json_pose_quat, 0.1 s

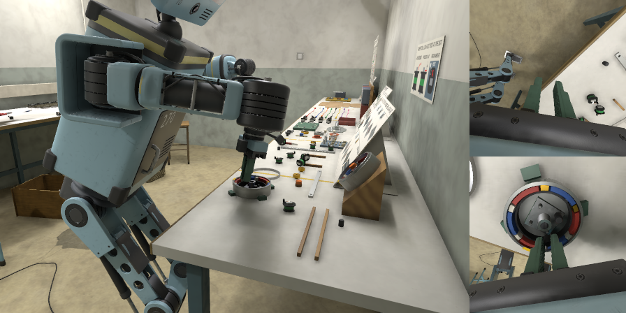R 327 13 53, -17 -11 -98, 54 -84 0, 12. L 262 465 168, -1 -1 -100, 95 30 -1, 21. Base. Camera 433 -896 385, -15 95 -28, 99 15 0
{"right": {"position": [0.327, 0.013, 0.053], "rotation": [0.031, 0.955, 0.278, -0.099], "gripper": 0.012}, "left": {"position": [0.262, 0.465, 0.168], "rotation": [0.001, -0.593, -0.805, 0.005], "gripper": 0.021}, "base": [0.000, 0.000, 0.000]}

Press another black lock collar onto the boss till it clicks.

{"right": {"position": [0.326, 0.013, 0.039], "gripper": 0.000}}
